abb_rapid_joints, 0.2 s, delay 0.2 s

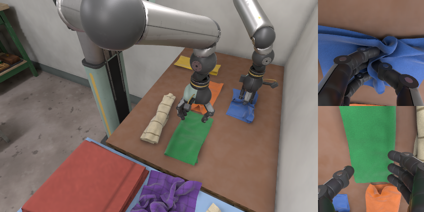R joints 107 37 -119 118 -68 3 -13, 458 -183 904, 1 -1 -100, -100 -1 -1, 56, tips 0 -38 145, 23 36 147, 0 36 146, -23 36 146. L joints 95 7 -128 66 -57 18 -116, 624 93 819, 1 0 -100, 2 -100 0, 1, tips 0 10 144, 23 4 145, 0 -9 147, -23 0 145. Torso joints 733. Base. Camera 565 -669 1429, -33 63 -70, 89 45 -2
T_ROB_R: MoveAbsJ [107.4,37.2,-119.1,117.6,-67.8,3.4,-12.7], vmax, fine, tool0;
T_ROB_R: g_MoveTo 56.1;
T_ROB_R: Set_thumb [0.0,-37.9,144.6];
T_ROB_R: Set_index [23.0,35.8,146.5];
T_ROB_R: Set_middle [0.0,35.9,146.5];
T_ROB_R: Set_ring [-23.0,35.7,146.4];
T_ROB_L: MoveAbsJ [95.2,7.2,-127.8,66.3,-56.9,18.1,-115.7], vmax, fine, tool0;
T_ROB_L: g_MoveTo 1.1;
T_ROB_L: Set_thumb [0.0,9.5,144.3];
T_ROB_L: Set_index [23.0,3.9,145.0];
T_ROB_L: Set_middle [0.0,-9.3,146.8];
T_ROB_L: Set_ring [-23.0,-0.1,144.6];
Set_torso [733.5];
Set_base [0.0,0.0,0.0];

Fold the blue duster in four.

T_ROB_R: Set_thumb [0.0,-37.5,144.5];
T_ROB_R: Set_index [23.0,35.4,146.9];
T_ROB_R: Set_middle [0.0,36.2,146.3];
T_ROB_L: MoveAbsJ [96.1,8.8,-127.0,69.7,-56.6,16.0,-114.4], vmax, fine, tool0;
T_ROB_L: g_MoveTo 0.0;
T_ROB_L: Set_thumb [0.0,-5.1,137.0];
T_ROB_L: Set_index [23.0,7.4,143.0];
T_ROB_L: Set_middle [0.0,1.5,142.8];
T_ROB_L: Set_ring [-23.0,3.8,142.7];
Set_base [-0.2,0.0,0.0];
